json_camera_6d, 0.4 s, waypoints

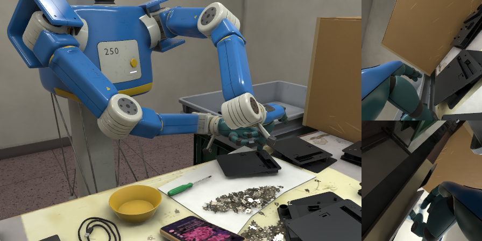R 209 62 925, 19 30 -94, 97 -17 14, 5, tips 18 32 107, 18 62 108, 6 43 74. L 264 37 918, 22 62 76, -68 65 -34, 96, tips 15 12 123, 21 -104 125, 4 -106 125. Base. Camera 1155, 0 -94 -33
{"right": {"position": [0.209, 0.062, 0.925], "rotation": [0.120, 0.939, 0.323, 0.974, -0.174, 0.144], "gripper": 0.005, "thumb": [0.018, 0.032, 0.107], "index": [0.018, 0.062, 0.108], "middle": [0.006, 0.043, 0.074]}, "left": {"position": [0.264, 0.037, 0.918], "rotation": [0.701, 0.442, -0.559, -0.679, 0.652, -0.336], "gripper": 0.096, "thumb": [0.015, 0.012, 0.123], "index": [0.021, -0.104, 0.125], "middle": [0.004, -0.106, 0.125]}, "base": [0.000, 0.000, 0.000]}

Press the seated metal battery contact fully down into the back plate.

{"right": {"position": [0.209, 0.062, 0.925], "rotation": [0.120, 0.939, 0.323, 0.974, -0.174, 0.144], "gripper": 0.005, "thumb": [0.018, 0.032, 0.107], "index": [0.018, 0.061, 0.108], "middle": [0.006, 0.043, 0.074]}, "left": {"position": [0.264, 0.038, 0.919], "rotation": [0.701, 0.442, -0.559, -0.679, 0.652, -0.336], "gripper": 0.096, "thumb": [0.015, 0.012, 0.123], "index": [0.021, -0.105, 0.125], "middle": [0.004, -0.106, 0.125]}, "base": [0.000, 0.000, 0.000]}
